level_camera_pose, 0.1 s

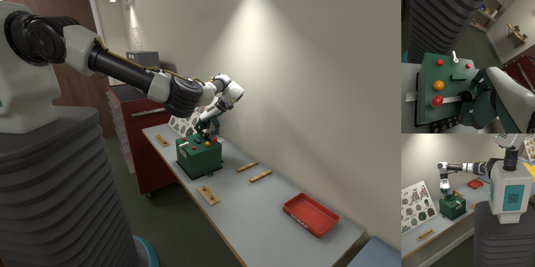R 19 387 764, -4 100 -2, -99 -3 10, 17, tips 18 24 107, 17 69 107, 6 44 65, -10 42 58, -21 40 52. Base. Camera 1333, -1 44 90, 100 3 0
R505597441496600498401497510017t500500500i500500500m500500500r500500500l500500500 B500500500

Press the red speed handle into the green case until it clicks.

R505592441496600498401496510017t499500499m500499507r500499506l500499504
